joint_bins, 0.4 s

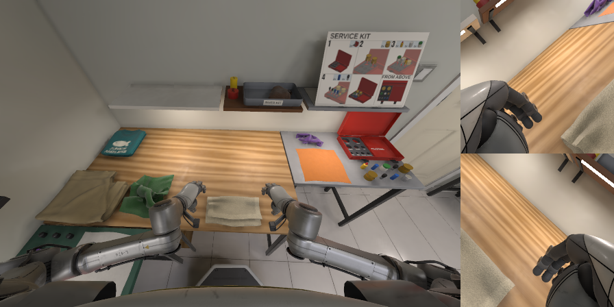R joints 6 49 -61 135 -15 -70 66, 417 -168 101, 16 3 -99, 96 22 16, 70, tips 12 7 134, 25 94 135, 7 94 135, -11 95 132. L joints 12 47 -67 134 -15 -73 68, 427 137 104, 16 -4 -99, -95 25 -16, 70, tips 12 -8 134, 25 -94 135, 7 -94 135, -11 -95 132. Torso joints 820. Base. Head 0 48. Camera 131 0 737, 67 0 -75, 0 -100 0

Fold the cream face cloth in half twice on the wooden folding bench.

92 107 119 110 40 137 161 175 128 128 128 128 128 128 128 128 128 128 128 128 94 113 118 113 47 138 156 174 128 128 128 128 128 128 128 128 128 128 128 128 128 128 128 128 128 128
